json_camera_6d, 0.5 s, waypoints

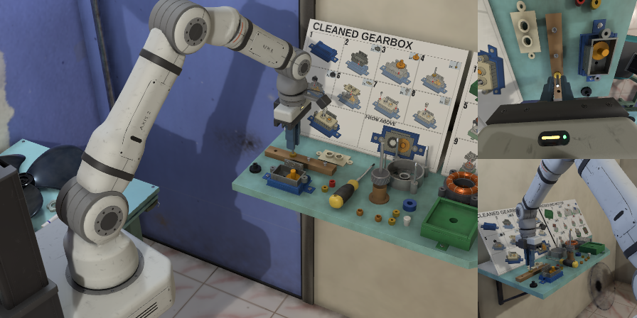R 135 -42 1864, 5 82 58, -51 52 -69, 13. Camera 1108, -5 -81 -58
{"arm": {"position": [0.135, -0.042, 1.864], "rotation": [0.861, 0.258, -0.437, -0.506, 0.518, -0.690], "gripper": 0.013}}

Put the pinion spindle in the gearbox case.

{"arm": {"position": [0.134, -0.049, 1.859], "rotation": [0.861, 0.258, -0.437, -0.506, 0.518, -0.690], "gripper": 0.000}}
